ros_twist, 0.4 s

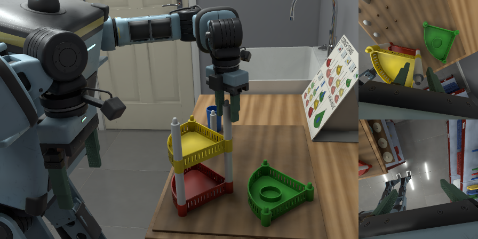R 268 -373 327, 0 0 -100, 0 -100 0, 110. L 469 77 245, 0 0 -100, 70 -71 0, 44. Base. Camera 551 -901 676, -19 89 -41, 98 18 -7

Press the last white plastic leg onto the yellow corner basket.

right_twist: {linear: {x: 0.000, y: 0.000, z: 0.000}, angular: {x: 0.00, y: 0.00, z: 0.00}}
right_gripper: {position: 0.110}
left_twist: {linear: {x: -0.022, y: 0.094, z: 0.177}, angular: {x: 0.00, y: 0.00, z: 0.00}}
left_gripper: {position: 0.044}
cmd_vel: {linear: {x: 0.000, y: 0.000}, angular: {z: 0.000}}
